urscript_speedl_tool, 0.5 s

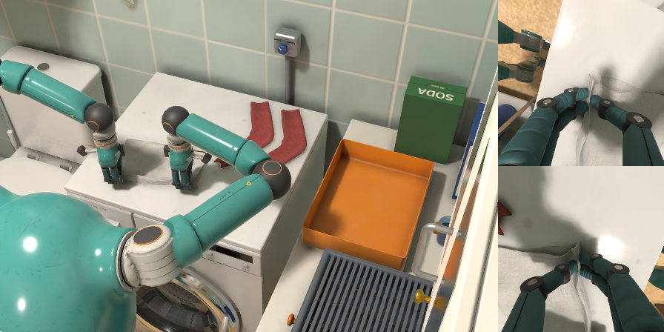R -211 1314 1189, 0 100 0, -23 0 -97, 0, tips 0 -13 144, 12 3 146, -12 4 146. L -404 1315 1208, 1 100 1, 6 -1 100, 0, tips 0 21 143, 12 4 143, -12 5 144. Base. Camera 2181, -2 72 69, 100 3 0

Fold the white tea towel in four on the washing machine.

speedl(in_tool([-0.002, -0.037, -0.090, 0.00, 0.00, 0.00]), a=5) # right
rq_move(255) # right
set_thumb([0.000, 0.000, 0.000]) # right
set_index([0.000, 0.000, 0.000]) # right
set_middle([0.000, 0.000, 0.000]) # right
speedl(in_tool([-0.009, 0.048, -0.096, 0.00, 0.00, 0.00]), a=5) # left
rq_move(255) # left
set_thumb([0.000, 0.000, 0.000]) # left
set_index([0.000, 0.000, 0.000]) # left
set_middle([0.000, 0.000, 0.000]) # left
set_base([0.000, 0.000, 0.000])
